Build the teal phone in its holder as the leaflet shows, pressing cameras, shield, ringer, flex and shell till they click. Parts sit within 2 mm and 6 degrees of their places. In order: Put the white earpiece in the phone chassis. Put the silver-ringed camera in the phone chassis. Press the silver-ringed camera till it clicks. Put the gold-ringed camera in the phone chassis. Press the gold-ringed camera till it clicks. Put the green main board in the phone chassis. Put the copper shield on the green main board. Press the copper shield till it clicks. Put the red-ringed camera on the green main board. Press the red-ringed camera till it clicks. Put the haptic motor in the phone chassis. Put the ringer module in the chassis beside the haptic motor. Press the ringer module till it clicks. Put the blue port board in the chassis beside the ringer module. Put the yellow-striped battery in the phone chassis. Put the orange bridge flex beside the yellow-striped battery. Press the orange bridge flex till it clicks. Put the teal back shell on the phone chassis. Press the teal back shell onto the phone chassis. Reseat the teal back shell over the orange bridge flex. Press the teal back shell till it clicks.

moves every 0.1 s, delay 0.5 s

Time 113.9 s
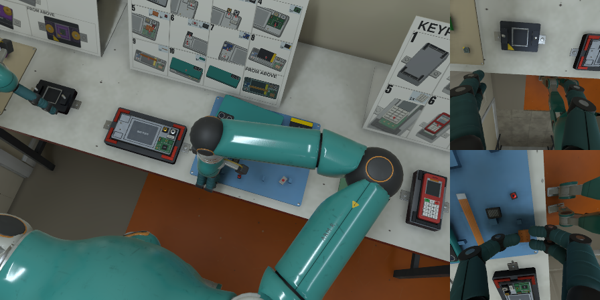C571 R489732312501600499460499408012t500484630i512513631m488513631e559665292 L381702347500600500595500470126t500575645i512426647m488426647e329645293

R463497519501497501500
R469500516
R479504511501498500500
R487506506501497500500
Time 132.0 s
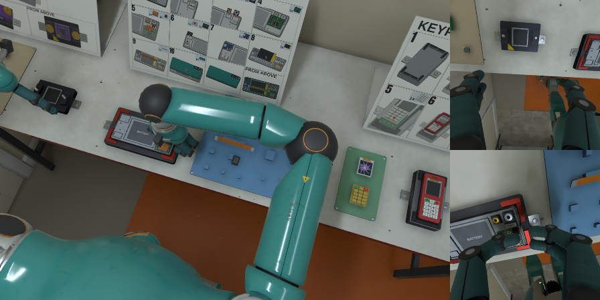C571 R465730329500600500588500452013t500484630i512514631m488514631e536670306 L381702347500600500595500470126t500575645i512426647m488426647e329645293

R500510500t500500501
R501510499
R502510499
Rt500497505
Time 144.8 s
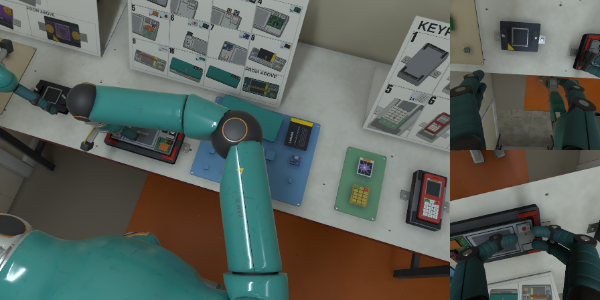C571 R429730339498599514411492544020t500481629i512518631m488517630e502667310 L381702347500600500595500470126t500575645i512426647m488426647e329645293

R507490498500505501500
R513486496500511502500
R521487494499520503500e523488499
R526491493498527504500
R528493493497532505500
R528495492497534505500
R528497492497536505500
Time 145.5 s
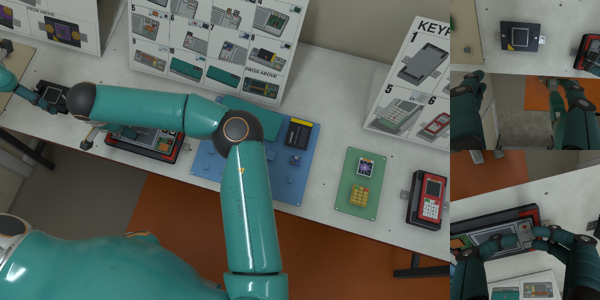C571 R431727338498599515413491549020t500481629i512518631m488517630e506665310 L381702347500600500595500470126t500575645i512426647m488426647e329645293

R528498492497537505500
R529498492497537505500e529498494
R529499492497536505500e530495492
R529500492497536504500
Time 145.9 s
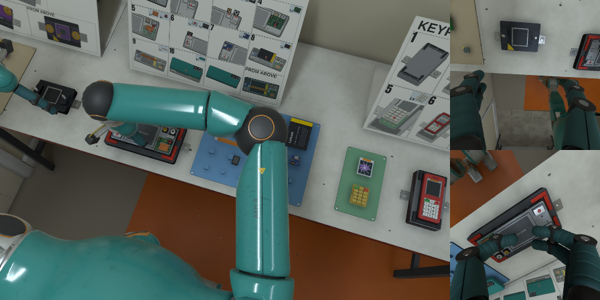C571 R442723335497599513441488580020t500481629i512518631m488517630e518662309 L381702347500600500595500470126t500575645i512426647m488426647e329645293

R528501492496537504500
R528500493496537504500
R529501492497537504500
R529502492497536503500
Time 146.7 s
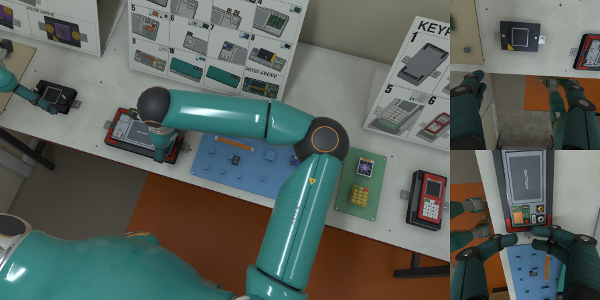C571 R466722328495600508546495589020t500481629i512518631m488517630e543661302 L381702347500600500595500470126t500575645i512426647m488426647e329645293

R529505492496537502500
R528506492496536502500
R526506493496534502500
R519505495498525501500e514497486
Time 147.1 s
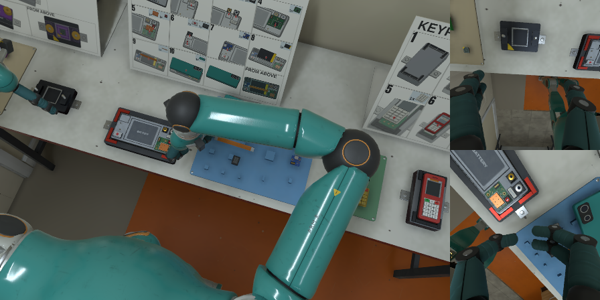C571 R479723324495600506586502551020t500481629i512518631m488517630e554661295 L381702347500600500595500470126t500575645i512426647m488426647e329645293

R511505497499514500500e506493492
R507504498499509500500e501480494
R505505497498508500500e493461492
R506502498499508501500e485444489
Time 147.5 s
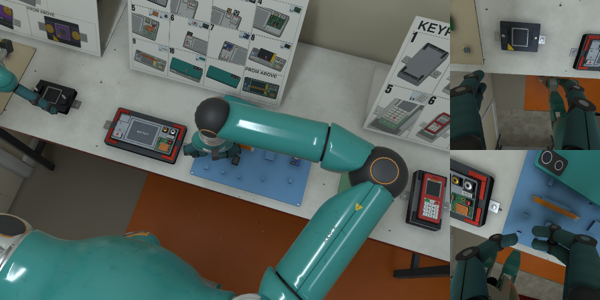C571 R491725320494600503600506499020t500481629i512518631m488517630e564662287 L381702347500600500595500470126t500575645i512426647m488426647e329645293

R508503498499508501500e482448489
R508503498499509501500e480455490
R508507497498511500500e473458494
R508508498499511500500e471464496
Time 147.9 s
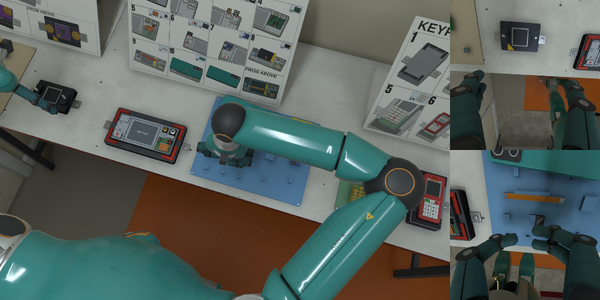C571 R496728319494600502597507476020t500481629i512518631m488517630e565652283 L381702347500600500595500470126t500575645i512426647m488426647e329645293

R505506500500508500500e480478498
R502504500e490492501
R501502500e496498501
hold
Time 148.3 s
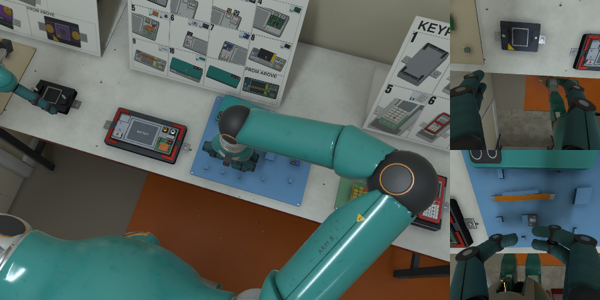C571 R499729318493600501593507463020t500481629i512518631m488517630e555631280 L381702347500600500595500470126t500575645i512426647m488426647e329645293

hold
R500499500500501500500
R500500500
hold
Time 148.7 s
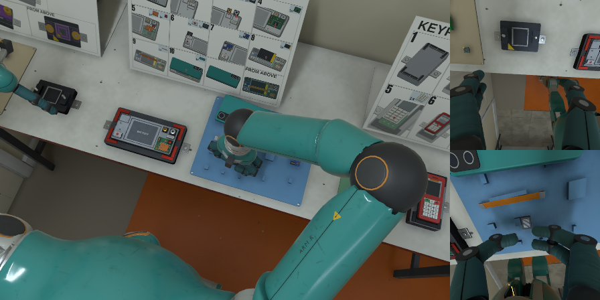C571 R501732318493600501589507454020t500481629i512518631m488517630e550625279 L381702347500600500595500470126t500575645i512426647m488426647e329645293

hold
R500505499e495499503
R501510498e490497505
R501511498e487498506
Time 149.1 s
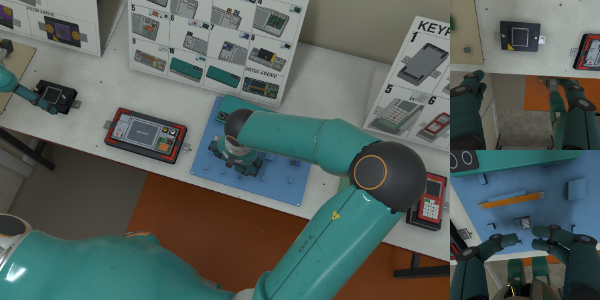C571 R501732318493600501588507454020t500481629i512518631m488517630e550625279 L381702347500600500595500470126t500575645i512426647m488426647e329645293

R500509499500501499500e489498505
R500506500e492498504
R500503500500501500500e494498502
Re496499501
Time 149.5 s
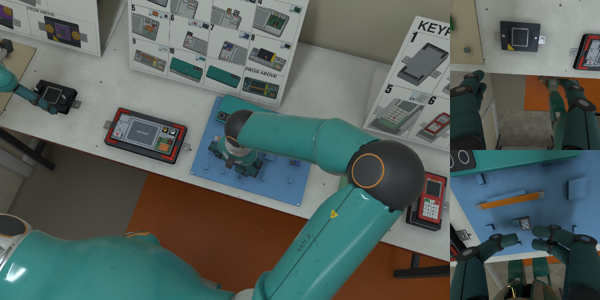C571 R501734317493600501588507454020t500481629i512518631m488517630e548625280 L381702347500600500595500470126t500575645i512426647m488426647e329645293

hold
Rm500501501
hold
hold
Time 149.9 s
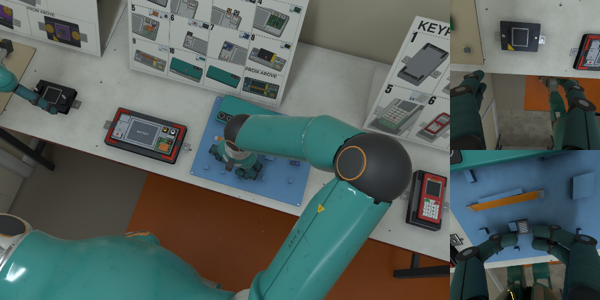C571 R501737317494600501588506453020t500481629i512518631m488517630e544624282 L381702347500600500595500470126t500575645i512426647m488426647e329645293

Rt500505500i500495500m500496501
hold
Rt500505500i500495500m500495500
Rt500503500i500495500m500495500
Rt500498500i500499500m500495500
Rm500495500
Rm500495500
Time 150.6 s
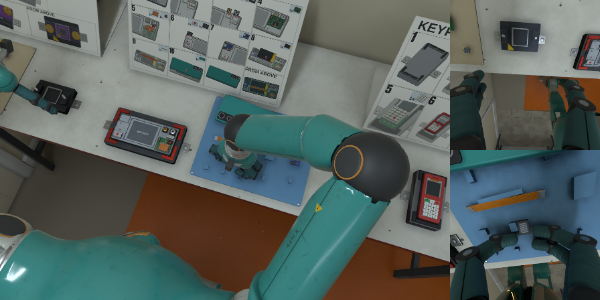C571 R501737317494600501588506453016t500483629i512516631m488515630e544624282 L381702347500600500595500470126t500575645i512426647m488426647e329645293

Rm500495500
Rt500503499i500498499m500500499
Rt500504499i500497499m500500499
hold
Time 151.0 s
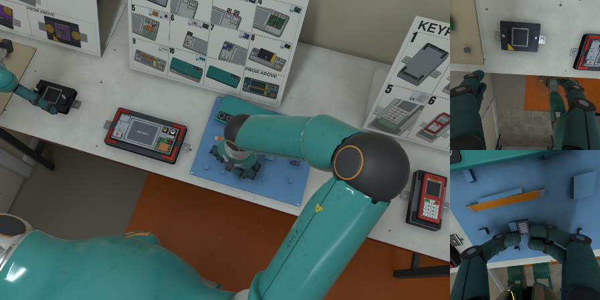C571 R501737317494600501588506452010t500485630i512513631m488510631e544624282 L381702347500600500595500470126t500575645i512426647m488426647e329645293

hold
hold
hold
R500499500
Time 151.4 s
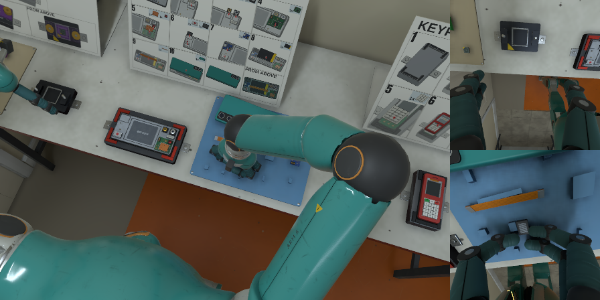C571 R501737317494600501588506452008t500485629i512513631m488506630e544624282 L381702347500600500595500470126t500575645i512426647m488426647e329645293

R500497500
R500492500
R500487500
R500487500e509501494
R500492500e510504497
Re506504499
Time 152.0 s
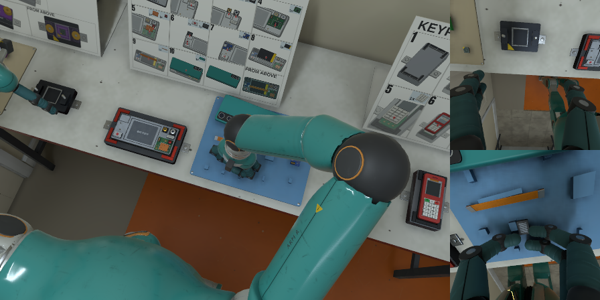C571 R501736317494600501588506452008t500485630i512513631m488507630e544623282 L381702347500600500595500470126t500575645i512426647m488426647e329645293

hold
hold
R500499500
hold
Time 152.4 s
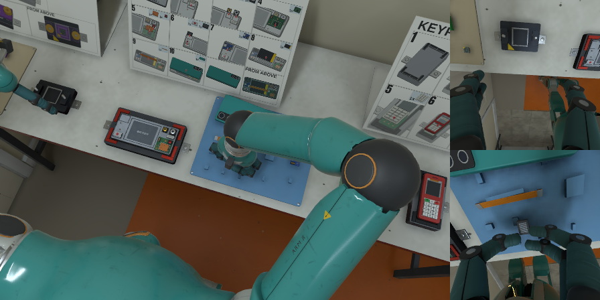C571 R501731317494600501588506452008t500485630i512513631m488507630e547623279 L381702347500600500595500470126t500575645i512426647m488426647e329645293

hold
R490498505500494499500
R479496510500488499500
R469495514501481499500
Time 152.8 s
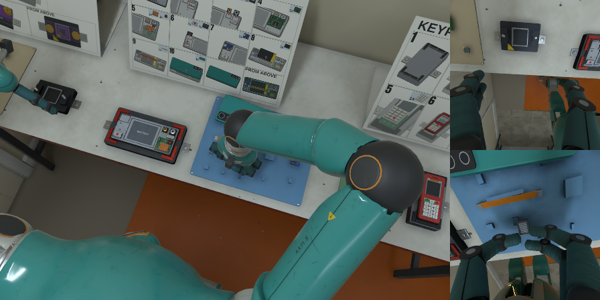C571 R501731317494600501588506452008t500485630i512513631m488507630e548623279 L381702347500600500595500470126t500575645i512426647m488426647e329645293

R463494517501476499500
R460493518501474499500
R459494518501474499500
R459494519501474499500e470510520
R459495519501474499500e469510518
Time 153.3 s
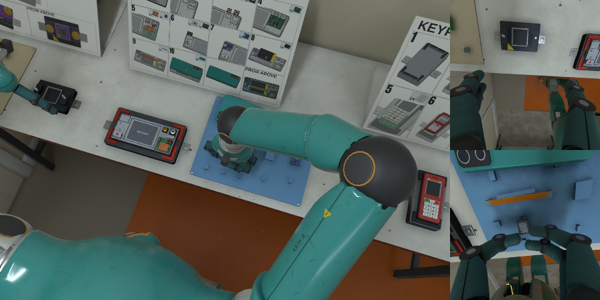C571 R496730320495600501593505463008t500486630i512513631m488507630e543625284 L381702347500600500595500470126t500575645i512426647m488426647e329645293

R460495518501474499500
R460496518501474499500
R459496519501474499500
R459498519501474499500
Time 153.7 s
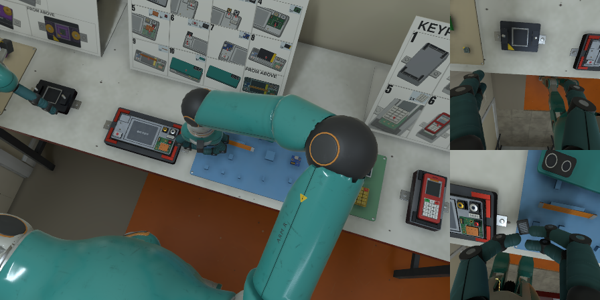C571 R478728328496600500600504502008t500486630i512513631m488507630e531629293 L381702347500600500595500470126t500575645i512426647m488426647e329645293

R459499519501474499500e463520512
R460501518500474499500e461519508
R464504516500473499500
R469507514500474500500
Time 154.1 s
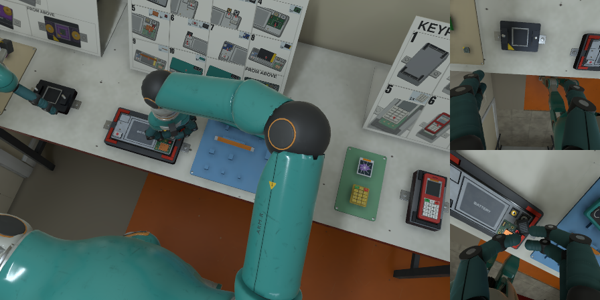C571 R460725336498600500592502540008t500486630i512513631m488507630e518636301 L381702347500600500595500470126t500575645i512426647m488426647e329645293

R479508510501479500500
R488508506501485500500
R494506503501491500500
R498505501500496500500
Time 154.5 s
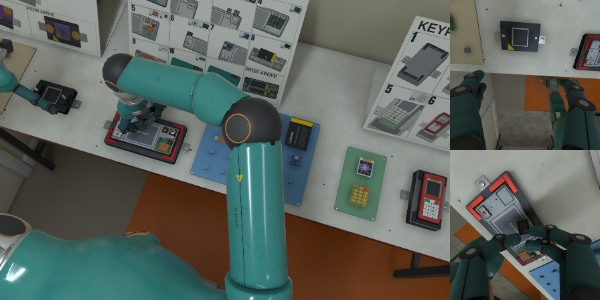C571 R443725344500600499569501572008t500486630i512513631m488507630e501646305 L381702347500600500595500470126t500575645i512426647m488426647e329645293

hold
hold
R500499500501500500500
hold
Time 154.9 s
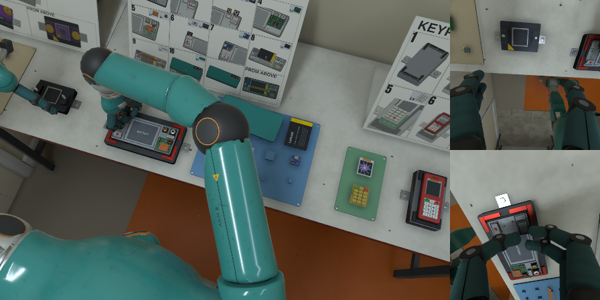C571 R435729348500600499546501589008t500486630i512513631m488507630e495652307 L381702347500600500595500470126t500575645i512426647m488426647e329645293

R500500500500500500500
hold
hold
hold
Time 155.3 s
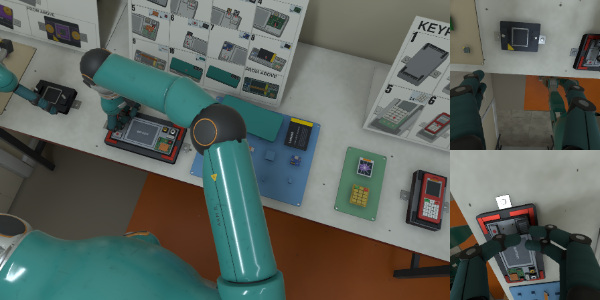C571 R435730348500600499544501590008t500486630i512513631m488507630e494653307 L381702347500600500595500470126t500575645i512426647m488426647e329645293

R500503498
R501506497
R501507498
R501505499
